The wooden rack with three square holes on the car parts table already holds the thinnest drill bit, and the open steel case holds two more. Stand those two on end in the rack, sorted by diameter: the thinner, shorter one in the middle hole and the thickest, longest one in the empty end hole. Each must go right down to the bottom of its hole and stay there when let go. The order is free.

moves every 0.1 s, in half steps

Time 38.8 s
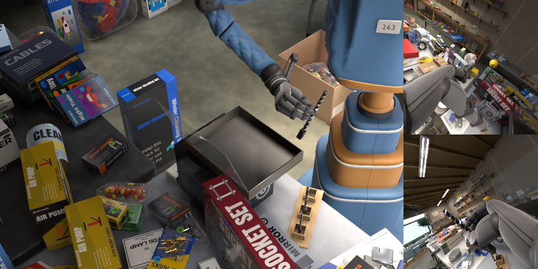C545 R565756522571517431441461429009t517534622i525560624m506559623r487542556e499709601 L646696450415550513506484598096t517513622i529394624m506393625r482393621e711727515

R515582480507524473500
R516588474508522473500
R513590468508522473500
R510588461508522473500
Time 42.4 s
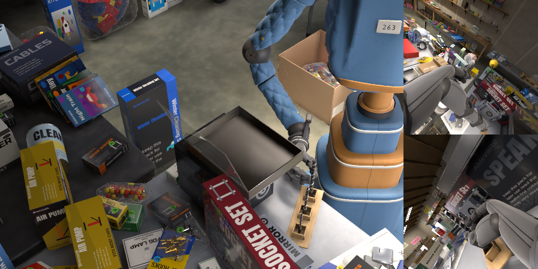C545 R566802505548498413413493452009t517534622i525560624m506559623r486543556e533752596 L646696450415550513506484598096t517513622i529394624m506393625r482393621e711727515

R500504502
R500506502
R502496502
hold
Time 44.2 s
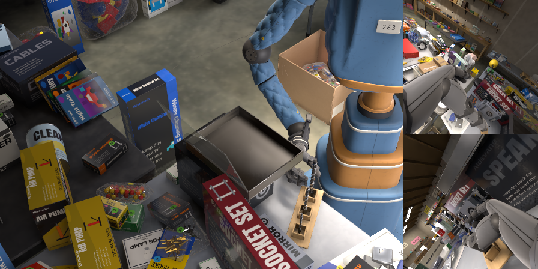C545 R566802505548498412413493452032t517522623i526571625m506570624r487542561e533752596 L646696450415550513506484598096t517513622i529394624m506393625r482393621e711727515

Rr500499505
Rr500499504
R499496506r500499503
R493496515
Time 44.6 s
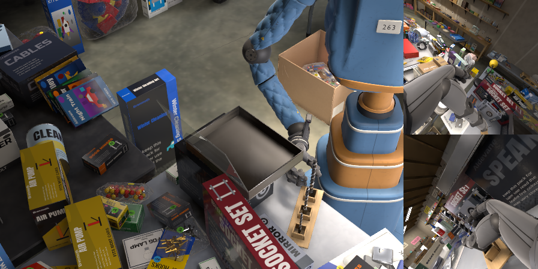C545 R566802505548498413413493452034t517521624i526572625m506572625r487541566e533752596 L646696450415550513506484598096t517513622i529394624m506393625r482393621e711727515

R487494528
R479490541
R471482554
R465472565
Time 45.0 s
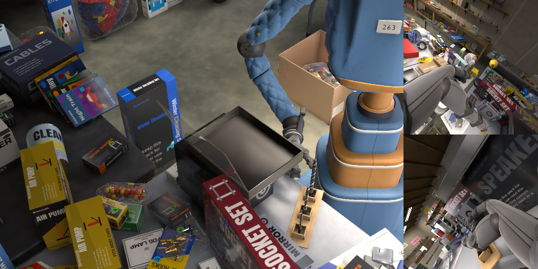C545 R562801512548498412413493452034t517522624i526572625m506572625r487540566e528749602 L646696450415550513506484598096t517513622i529394624m506393625r482393621e711727515

R465466567
R470466560
R476470547
R482476536
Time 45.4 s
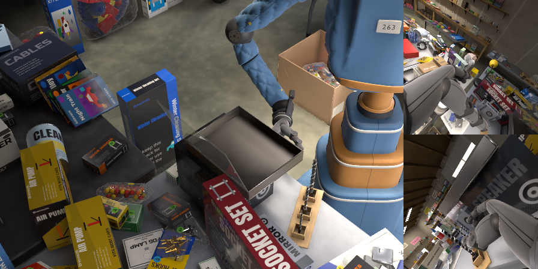C545 R555794525548498412413493452034t517522624i526572625m506572625r487540566e519740609 L646696450415550513506484598096t517513622i529394624m506393625r482393621e711727515

R490484523
R496492512
hold
hold
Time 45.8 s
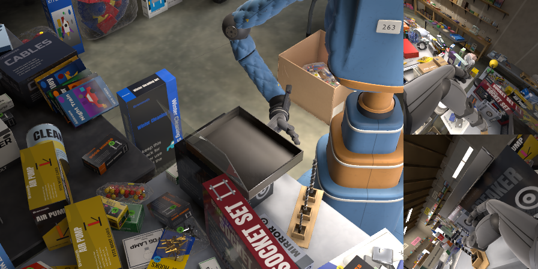C545 R553792529548498412413493452034t517522624i526572625m506572625r487540566e517738610 L646696450415550513506484598096t517513622i529394624m506393625r482393621e711727515

hold
hold
hold
hold
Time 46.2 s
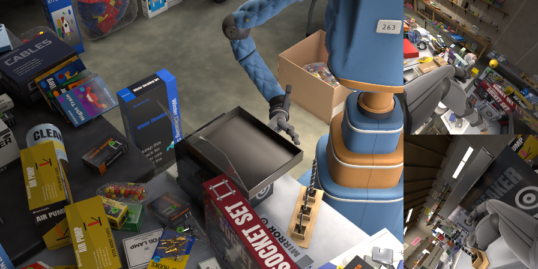C545 R553792529548498412413493452034t517522624i526572625m506572625r487540566e518738610 L646696450415550513506484598096t517513622i529394624m506393625r482393621e711727515

hold
hold
hold
hold
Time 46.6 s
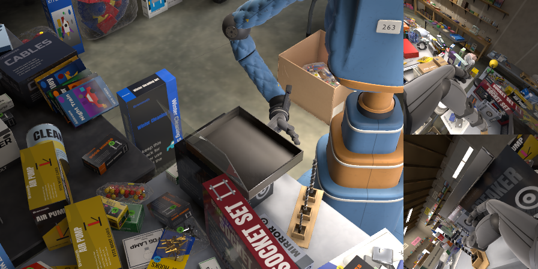C545 R553792529548498412413493452034t517522624i526572625m506572625r487540566e518738610 L646696450415550513506484598096t517513622i529394624m506393625r482393621e711727515

done
